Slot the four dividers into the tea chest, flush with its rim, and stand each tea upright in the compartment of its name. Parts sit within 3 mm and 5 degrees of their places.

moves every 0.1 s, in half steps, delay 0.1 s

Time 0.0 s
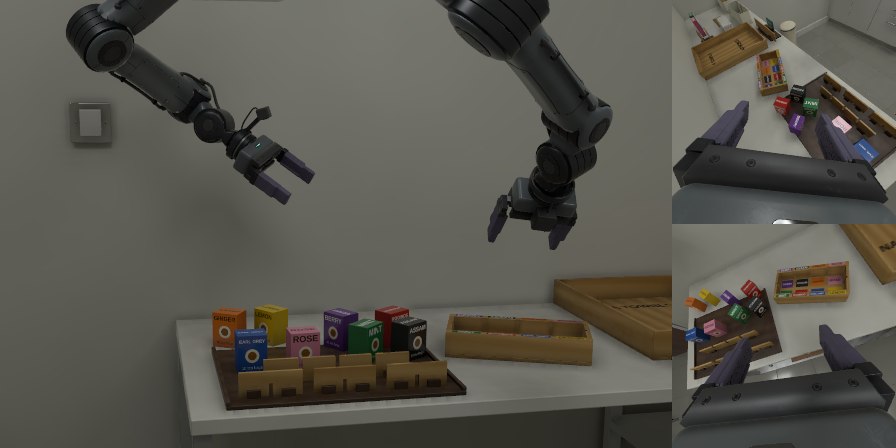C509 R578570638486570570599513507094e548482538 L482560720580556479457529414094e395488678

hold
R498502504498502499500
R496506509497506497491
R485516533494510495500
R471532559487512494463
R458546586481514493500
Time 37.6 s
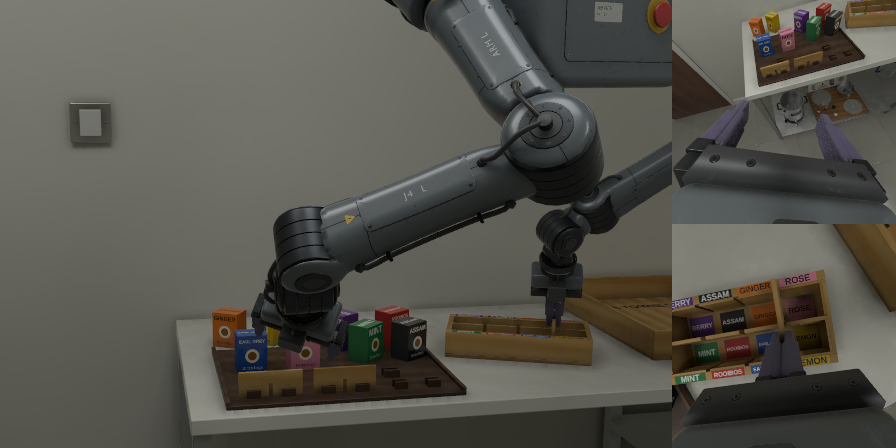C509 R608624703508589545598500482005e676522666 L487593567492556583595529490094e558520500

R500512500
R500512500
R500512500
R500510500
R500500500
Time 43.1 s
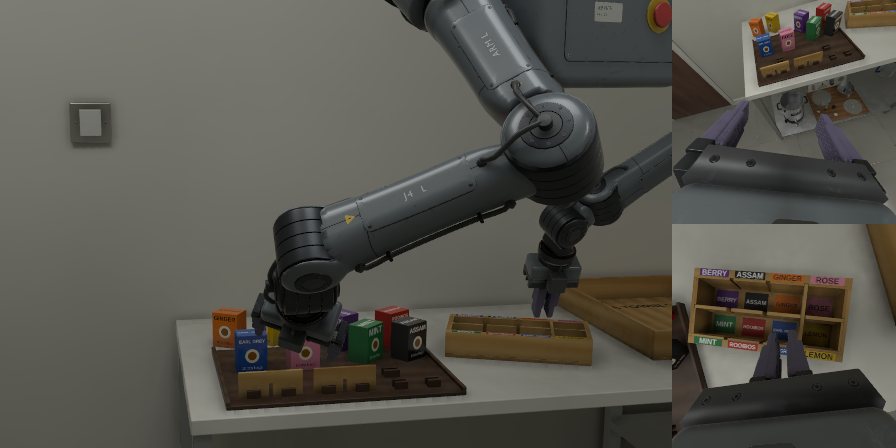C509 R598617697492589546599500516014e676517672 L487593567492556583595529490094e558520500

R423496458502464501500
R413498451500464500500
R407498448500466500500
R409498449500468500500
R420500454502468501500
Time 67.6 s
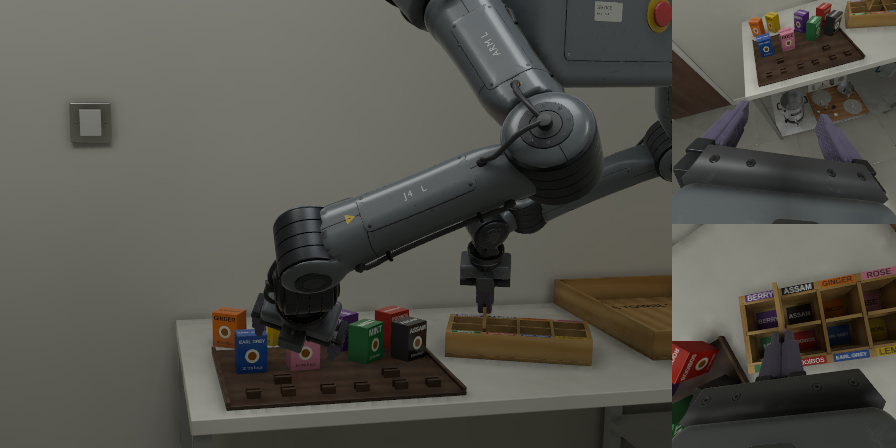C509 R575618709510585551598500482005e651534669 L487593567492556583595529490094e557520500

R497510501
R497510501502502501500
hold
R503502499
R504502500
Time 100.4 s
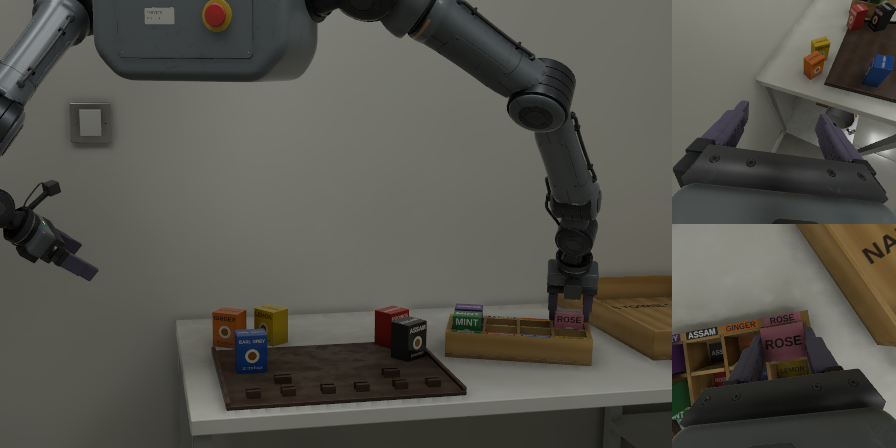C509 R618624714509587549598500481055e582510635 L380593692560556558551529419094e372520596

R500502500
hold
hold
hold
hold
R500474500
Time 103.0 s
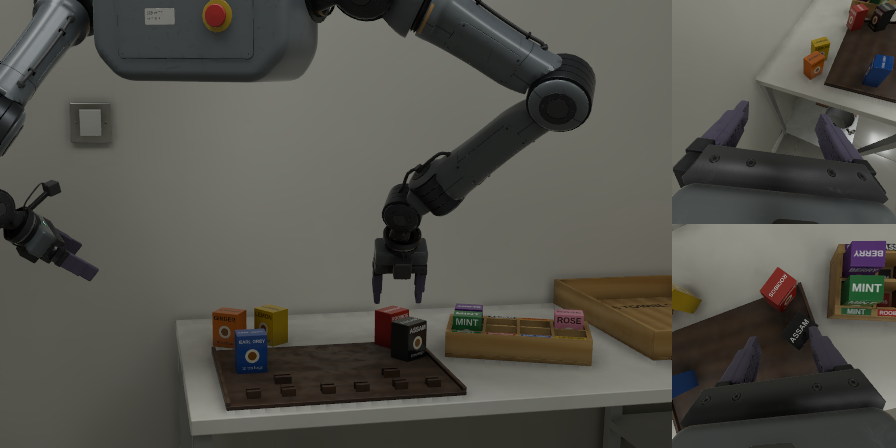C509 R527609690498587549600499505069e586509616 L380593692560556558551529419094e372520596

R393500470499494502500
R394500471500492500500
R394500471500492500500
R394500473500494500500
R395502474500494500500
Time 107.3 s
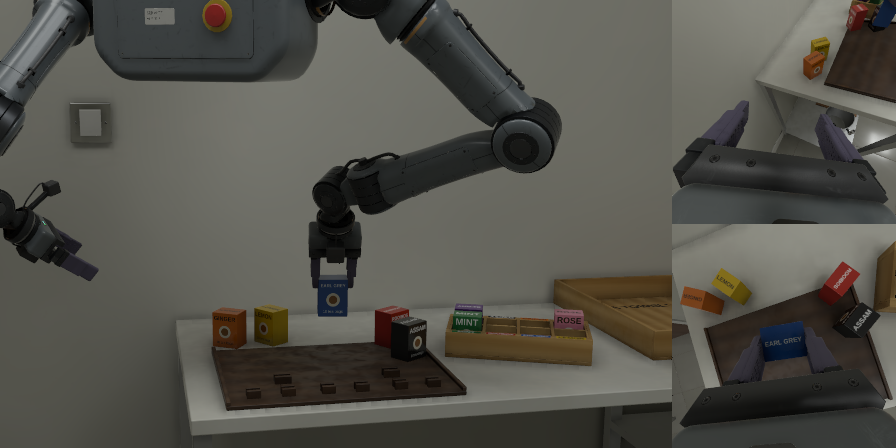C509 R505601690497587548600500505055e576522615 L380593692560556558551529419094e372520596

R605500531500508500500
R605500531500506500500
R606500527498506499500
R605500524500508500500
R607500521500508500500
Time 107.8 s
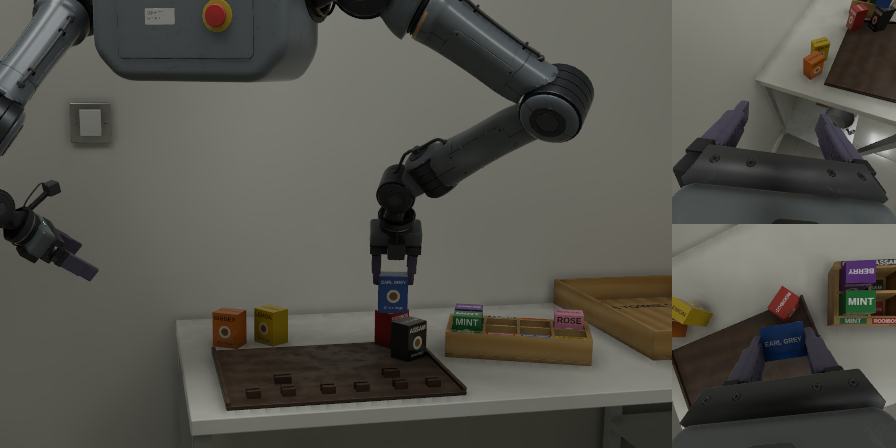C509 R534601698501587548600500497055e585510611 L380593692560556558551529419094e372520596

R608500519500508500500
R608500519500508500500
R607500516500508500500
R609500513500506500500
R610500511500504500500
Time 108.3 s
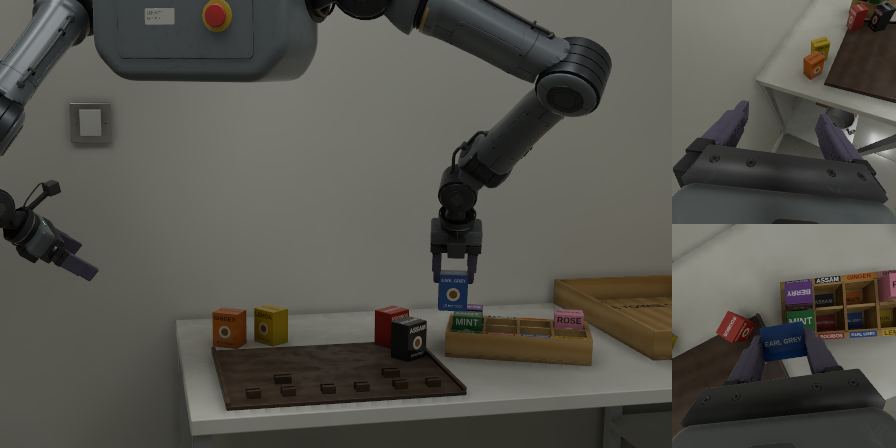C509 R561601702504588548600501491055e589503609 L380593692560556558551529419094e372520596

R609502508500504500500
R609502508501506498500
R606504505501508498500
R598506501500508500500
R575510499500508500500
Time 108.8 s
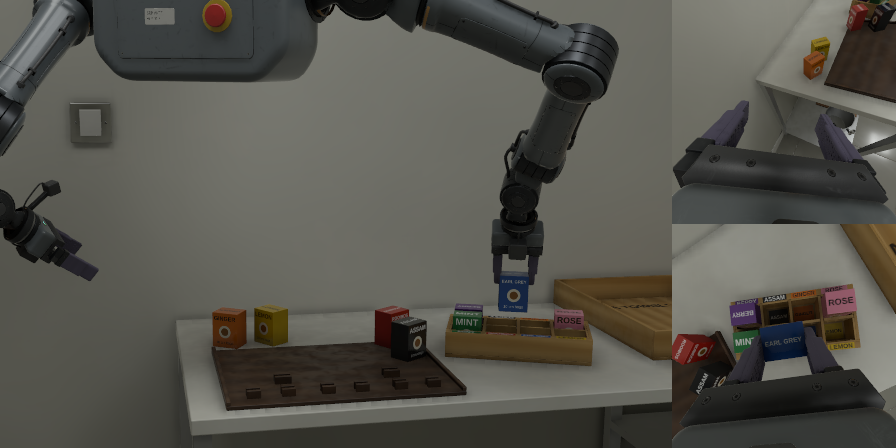C509 R593603703507587548599501485055e591497609 L380593692560556558551529419094e372520596

R548514500500508500500
R520514500
R504508500
hold
hold
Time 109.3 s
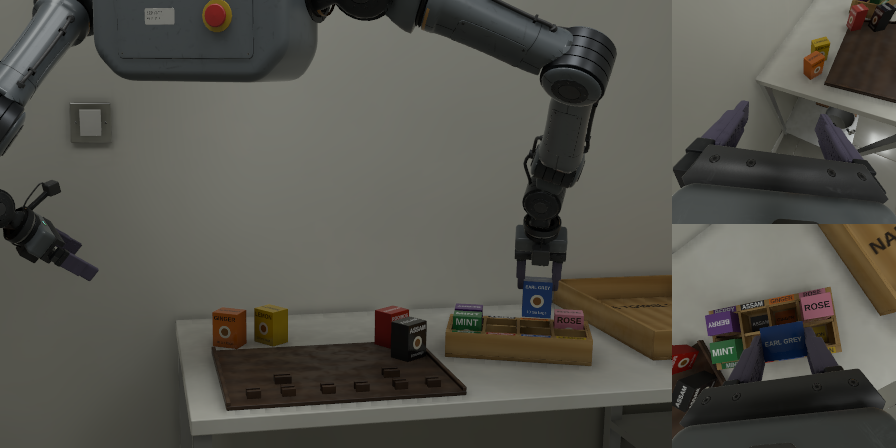C509 R600605703508587548598501481055e591499610 L380593692560556558551529419094e372520596

hold
R500514500498500499500
R500528500
R497532501
R498532499501500498500
R501536498
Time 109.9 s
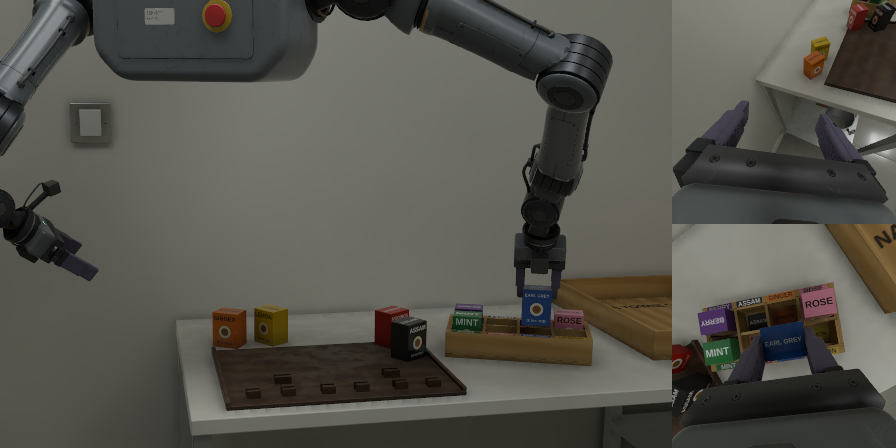C509 R599610703509588547598500481055e589502611 L380593692560556558551529419094e372520596

R501542498
R498544499
R498544499
R501536498
R501524498500500500507
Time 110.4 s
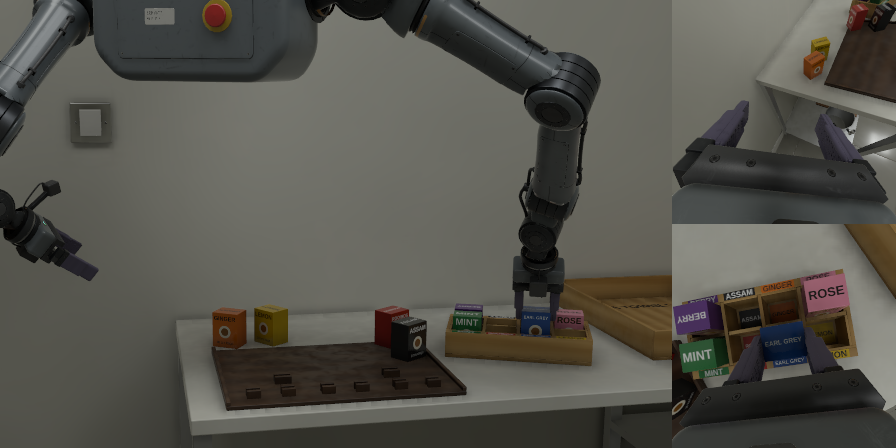C509 R599622703509588547598500481055e585510615 L380593692560556558551529419094e372520596

R500512500
hold
hold
hold
hold
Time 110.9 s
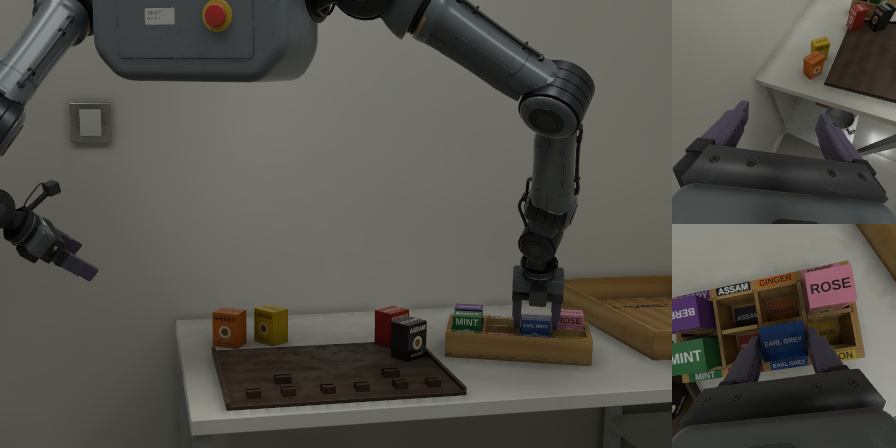C509 R599625703509588547598500481062e584511616 L380593692560556558551529419094e372520596

hold
hold
hold
R502498501
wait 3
R500476500
R499452502
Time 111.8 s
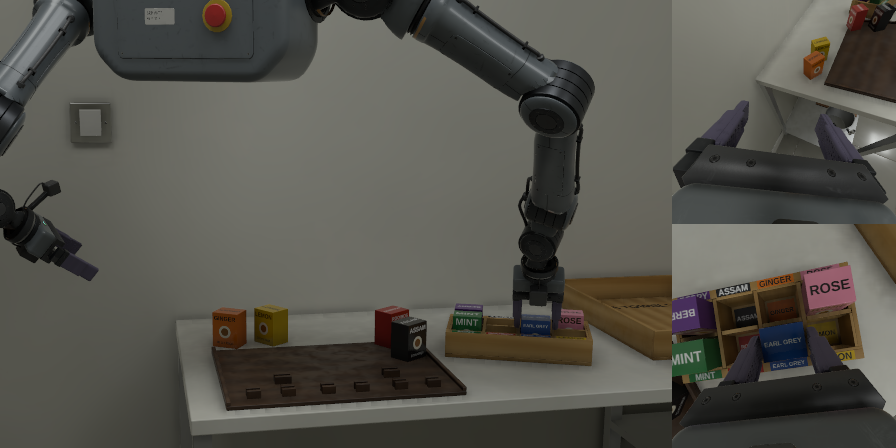C509 R599624703509588547598500481062e585510615 L380593692560556558551529419094e372520596

R499438502500508500500
R488438503500518500500
R459452512500526500500
R432470519500530500500
R411486521500530500500
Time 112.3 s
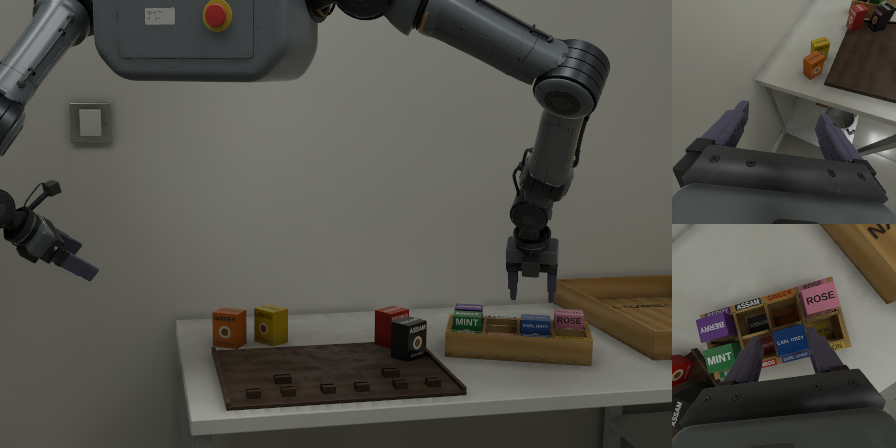C509 R594609705517588545594499467062e588504612 L381593692560556558551529419094e372520596

R405496516500528500500
R402500508500526500500
R399500500500524500500
R399502489500520500500
R401504481500516500500
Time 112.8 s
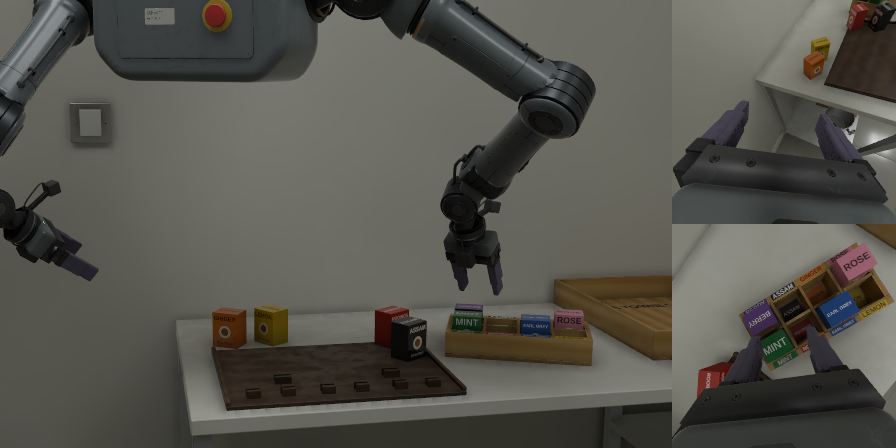C509 R567608707527587540583500444062e582515616 L380593692560556558551529419094e372520596

R405506472500512500500
R407508464500512500500
R414514456500512500500
R423518458500512500497
R451524468500510500497
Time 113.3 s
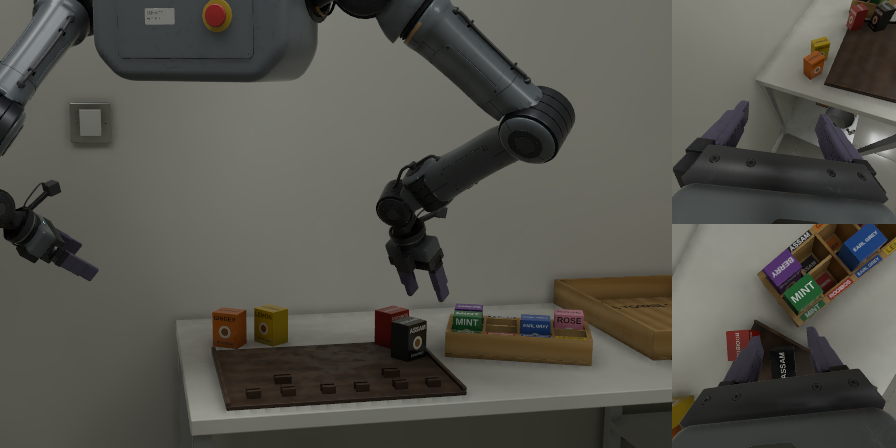C509 R542610698532587536575500434062e576523617 L380593692560556558551529419094e372520596

R474528484502506501500
R492522494500504500497
R496510498
R498504499500500500500
hold
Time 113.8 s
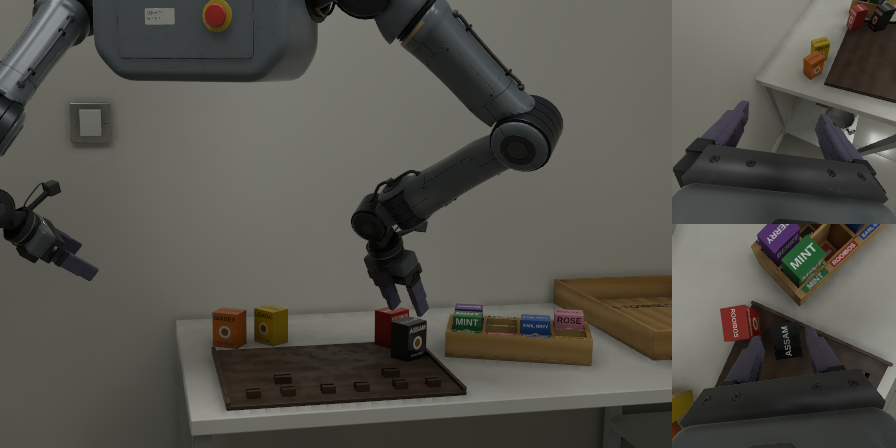C509 R536615695534587535572500431059e574524619 L380593692560556558551529419094e372520596

R502500501
hold
R500504500
R503520499
R504536500501500498494
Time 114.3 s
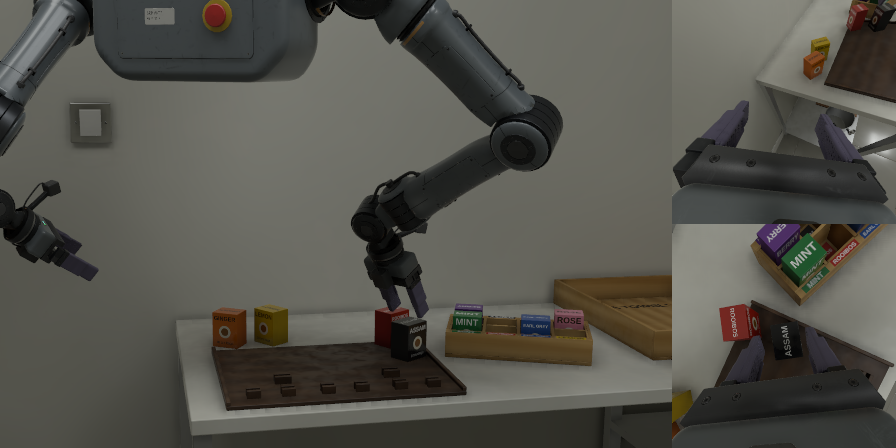C509 R536617695534587535572500431059e574525620 L380593692560556558551529419094e372520596

R503538499
R500530500502500501500
R500516500
hold
hold
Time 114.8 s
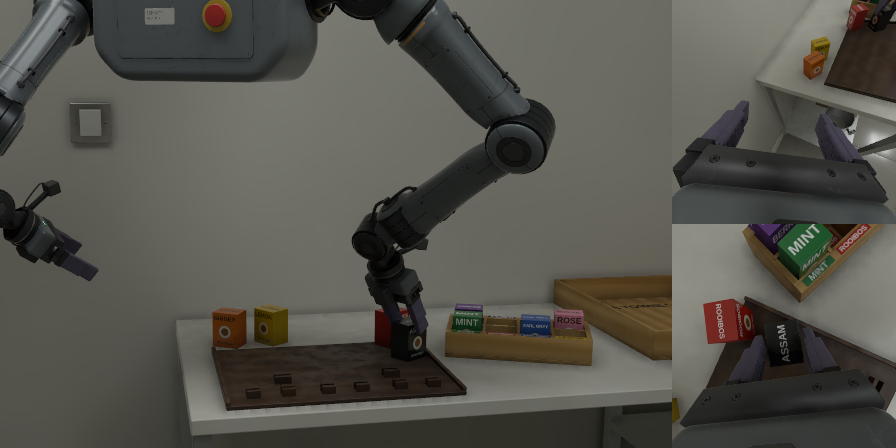C509 R537624695534587536572500431053e572526623 L380593692560556558551529419094e372520596

R501500498500500500488
R501500498
hold
hold
R500476500
R502450501500502500500
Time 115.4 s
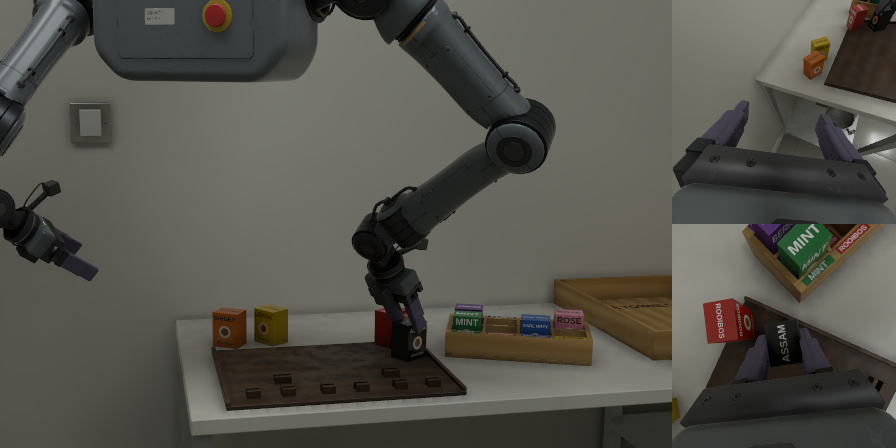C509 R537623695534587536572500431043e573525622 L380593692560556558551529419094e372520596

R513430500500508500500
R526420501498514499500
R547424502498520499500e495504440
R568436505500526500500e483514441
R587454512500530500500e467528452
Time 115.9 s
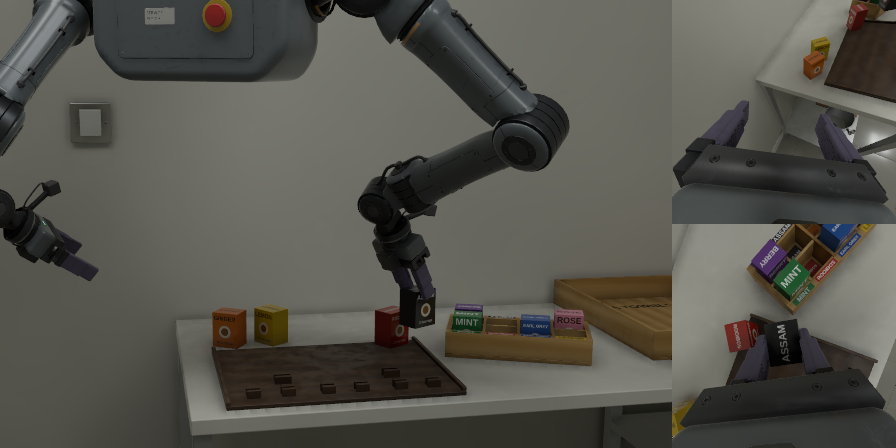C509 R542606695537587532565500424043e574524612 L380593692560556558551529419094e372520596

R597468523500532500500e452544467
R598482532501534498500e448546494
R595492542501534498500e457538522
R587498555500532500500e468528551
R578500565500532500500e478518571
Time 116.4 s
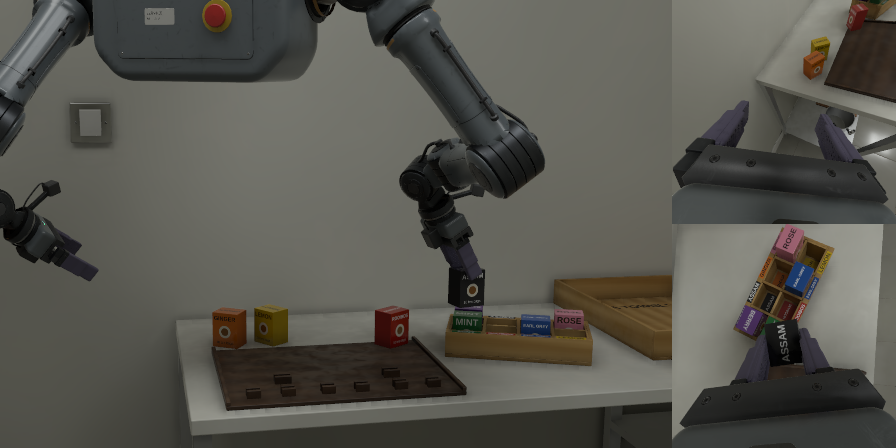C509 R567598701545587519540500408043e563534607 L380593692560556558551529419094e372520596

R563504564501534498500e486512579
R548508558501534498500
R537510548501534498500
R526510539501534498500
R516512527500534500500
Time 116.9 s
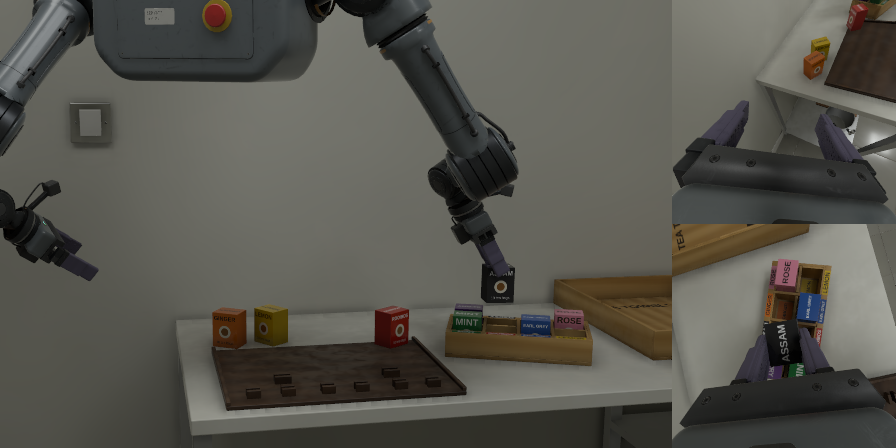C509 R584600716549587504508500400043e558537627 L380593692560556558551529419094e372520596

R509512515500532500500
R504512506501524498500
R502510501501516498500
R500508500500508500500
R499506502
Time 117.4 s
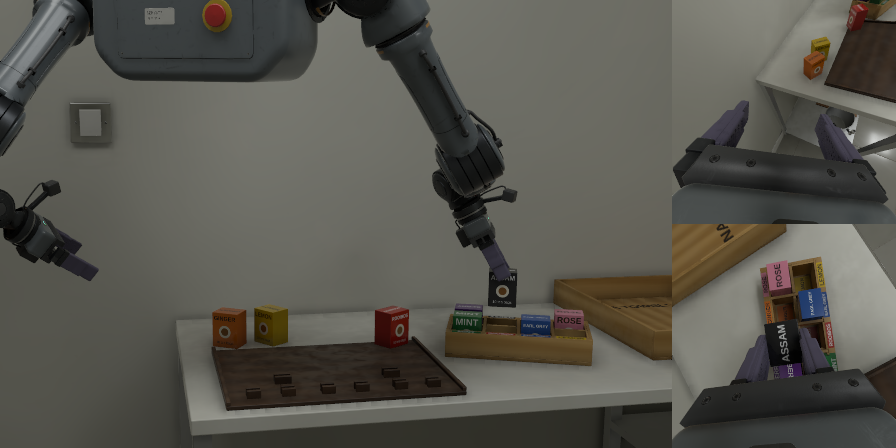C509 R586604719549587491483500401043e555537638 L380593692560556558551529419094e372520596

R500504500
hold
hold
hold
R502514501
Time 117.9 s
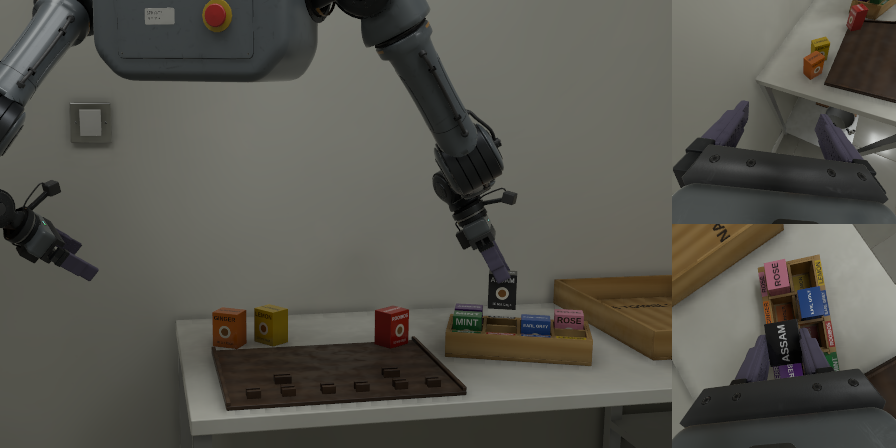C509 R586605720548587491482500402043e555536638 L380593692560556558551529419094e372520596

R502526501
R502530501
R500532500
R500536500
R499540502
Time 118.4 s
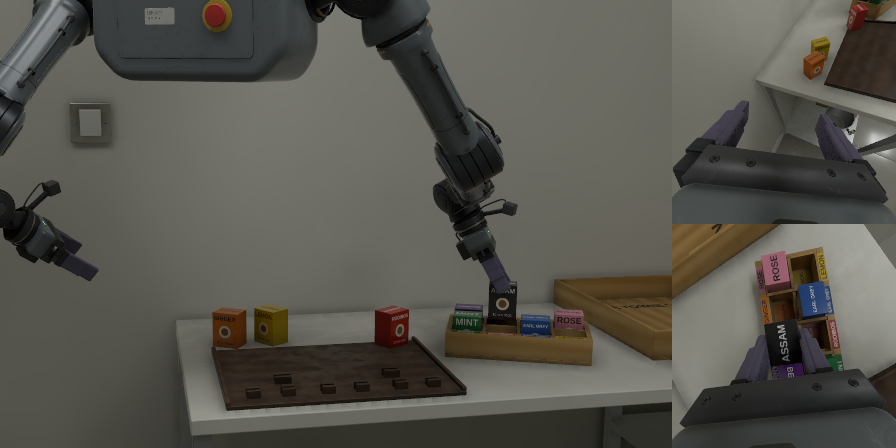C509 R587612720548587491482500402043e555535641 L380593692560556558551529419094e372520596

R499544502
R499542502
R500534500
R500522500501502498507
R500510500
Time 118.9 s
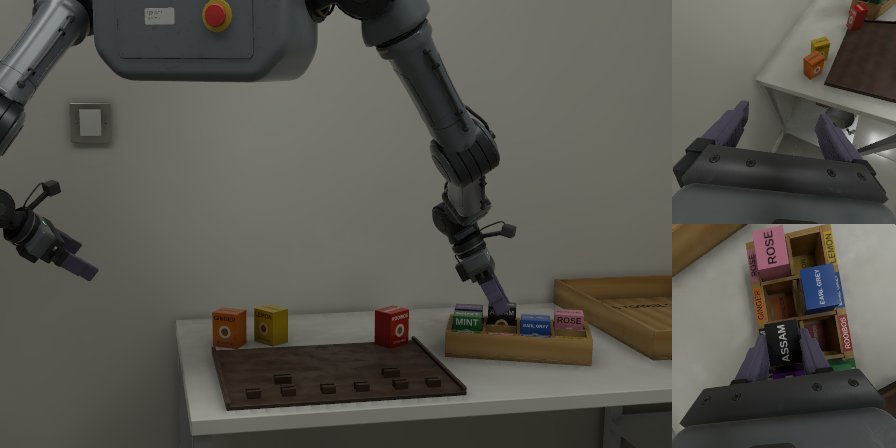C509 R587623720549587491482500402043e553534646 L380593692560556558551529419094e372520596

R500504500502500501500
hold
hold
hold
hold
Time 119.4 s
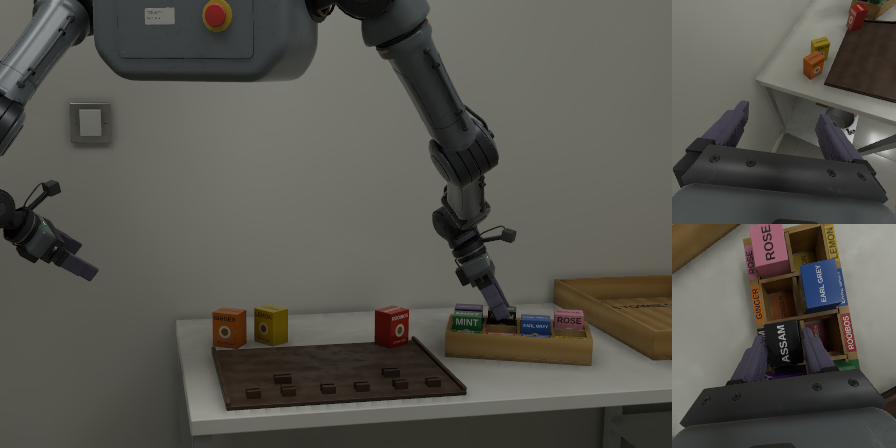C509 R587624720549587491481500402050e553535645 L380593692560556558551529419094e372520596

hold
R500474500
R499450502500498500500
R495448502500484500500
R485458500498472499503
R466466498498466499500
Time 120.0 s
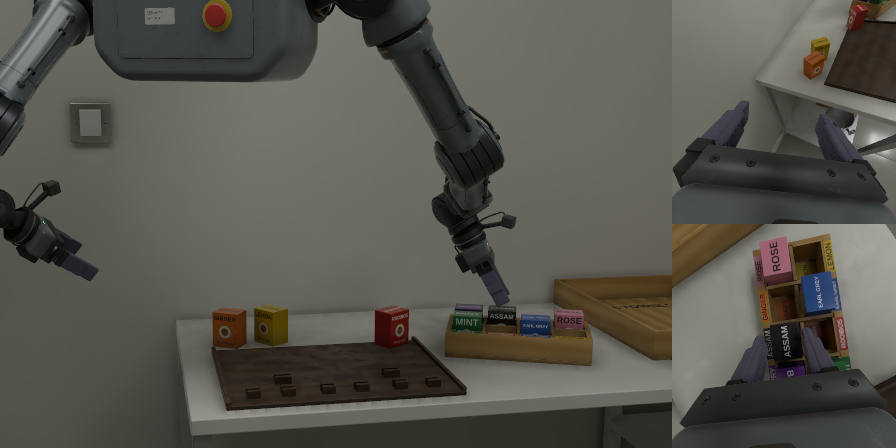C509 R586616720549587494486501401050e556535640 L380593693560556558551529419094e372520596

R448472498500464500504
R427478495500462500500
R409484493500464500500
R399492491500466500500
R394498491500470500500
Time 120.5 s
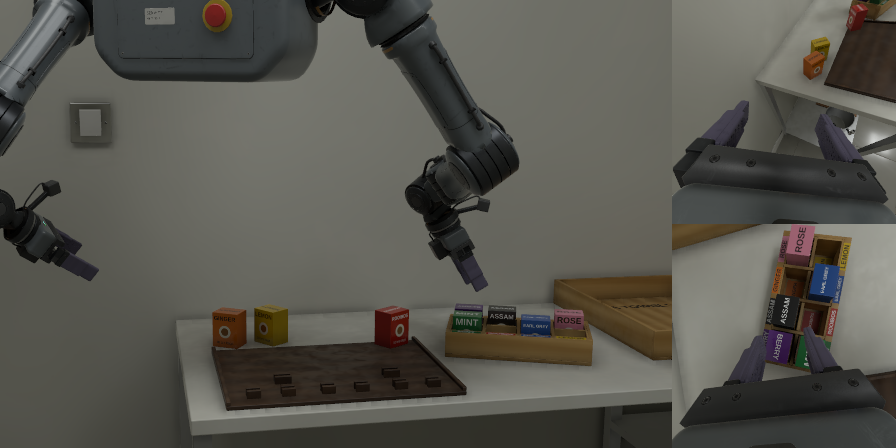C509 R566608719549587512523500403054e559536629 L380593692560556558551529419094e372520596

R392502490498470499500
R394504491499470502504
R400508492499468502500
R413514493500464500505
R433518498500464500500
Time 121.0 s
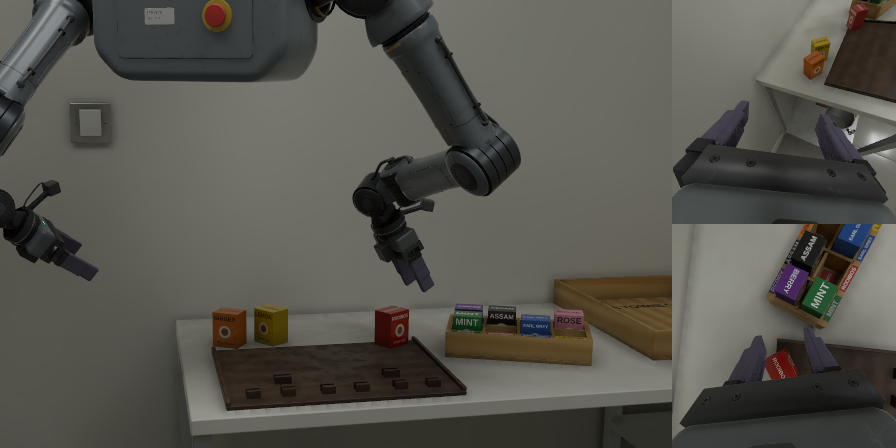C509 R538609716543587526552500414054e561534632 L380593692560556558551529419094e372520596

R456520500500466500500
R476520500500474500500
R491520500499484502500
R498516499499492502500
R500508500
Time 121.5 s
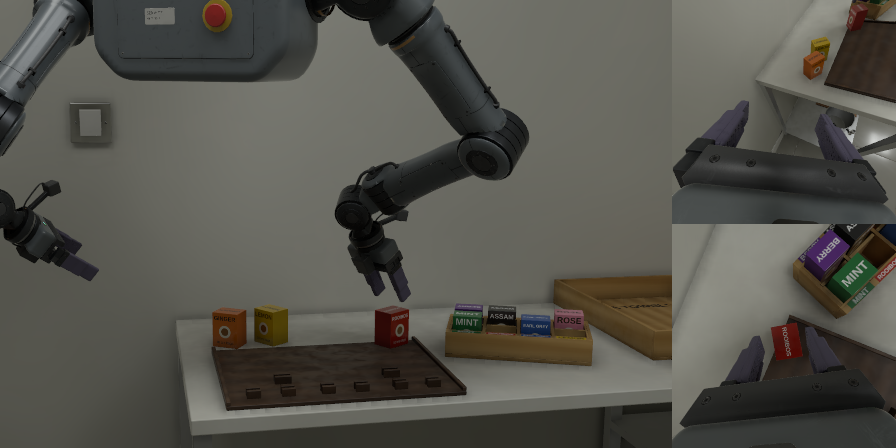C509 R529614716536587535571500429059e565530637 L380593692560556558551529419094e372520596

R500504500
hold
hold
hold
R501520498
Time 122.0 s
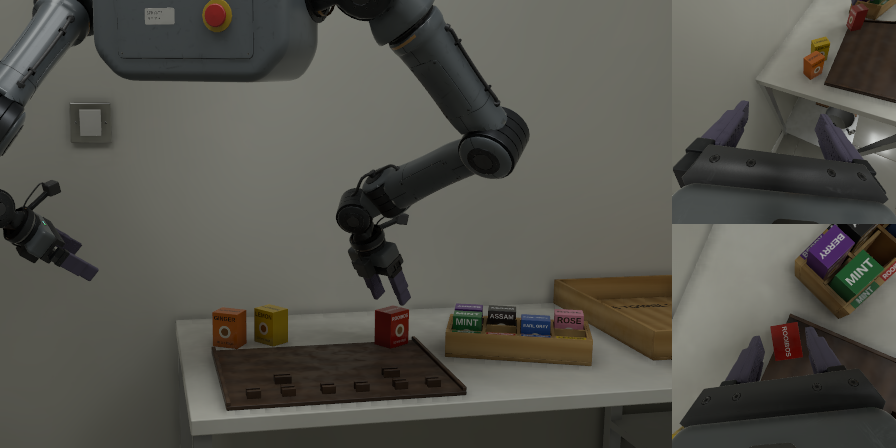C509 R529615716535587535571500430059e565530638 L380593692560556558551529419094e372520596

R502540496500502500494
R501540498
R500530500
R500518500
hold
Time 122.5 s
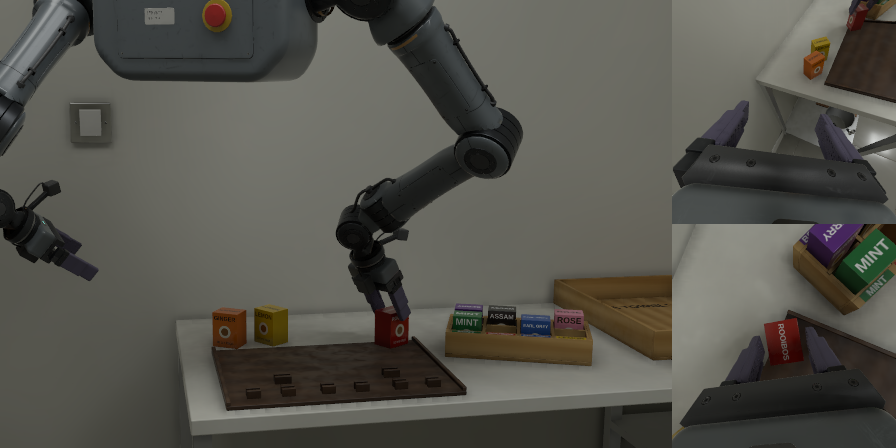C509 R529624716536587535570500429053e563530641 L380593692560556558551529419094e372520596

hold
R500498500502500501488
hold
R500500500
hold
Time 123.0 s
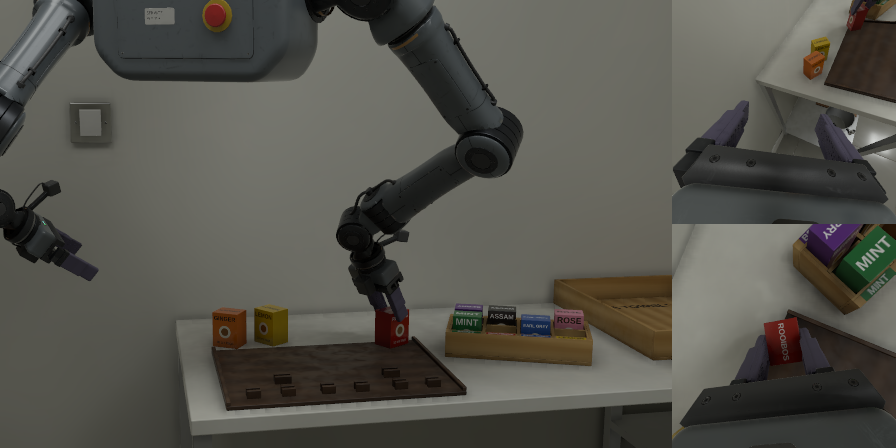C509 R529624716535587536570500429043e563530641 L380593692560556558551529419094e372520596

R499500502500500500497
R500500500
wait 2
R502474501
R504444500498504499500
R519422498498512499500
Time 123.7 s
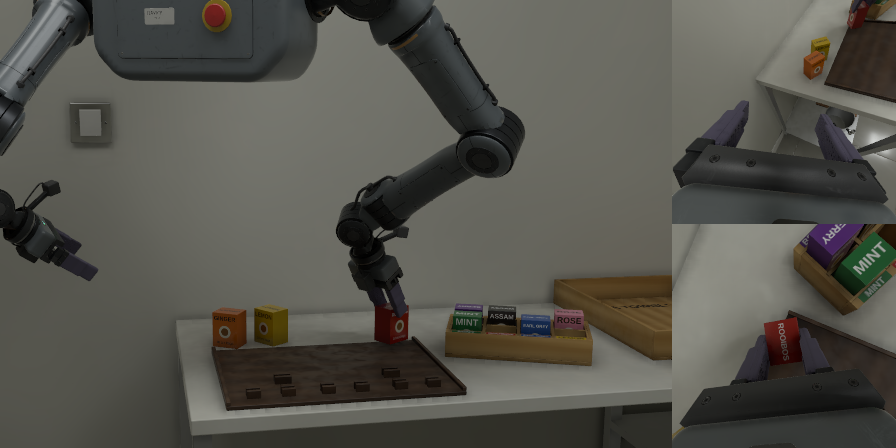C509 R530620716536587535570500429043e564529640 L380593692560556558551529419094e372520596

R534412494500518500500
R560420490500526500500
R583436488500534500500
R595460484500538500500
R602478483500538500500
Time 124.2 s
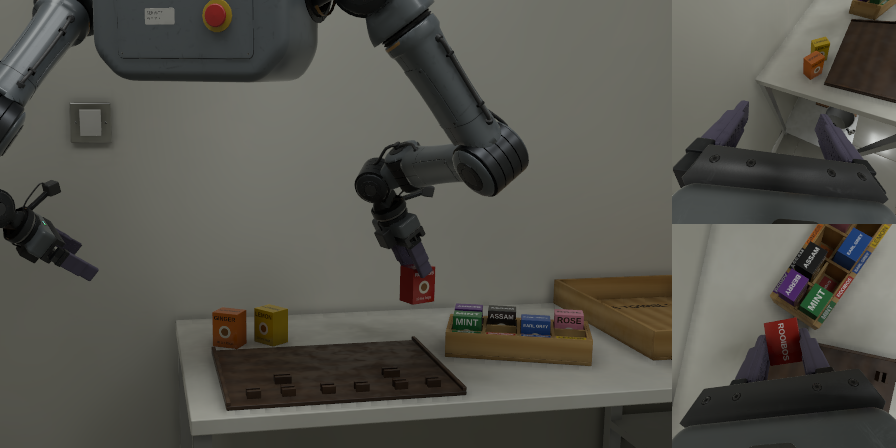C509 R547599713543587524549500413043e560536622 L380593692560556558551529419094e372520596

R604492484498534499500
R604500484499534497500
R597506485501534498500
R588508486501536498500
R569512488500538500500
